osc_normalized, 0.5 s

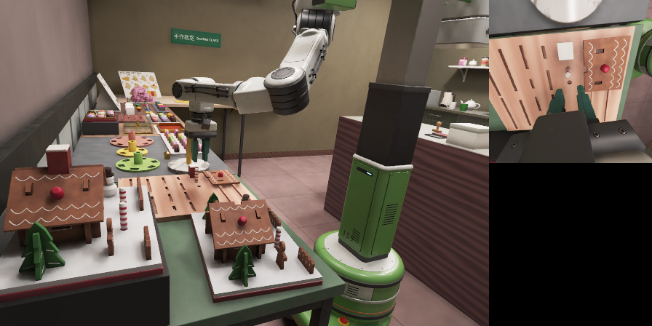R 679 -60 97, 0 0 -100, -99 -10 0, 26. Base. Camera 927 888 404, -38 -87 -31, -92 38 7

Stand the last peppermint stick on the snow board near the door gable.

[0.027, -0.098, -0.139, 0.006, 0.009, -0.118, 0.46, 0.000, 0.000, 0.000]
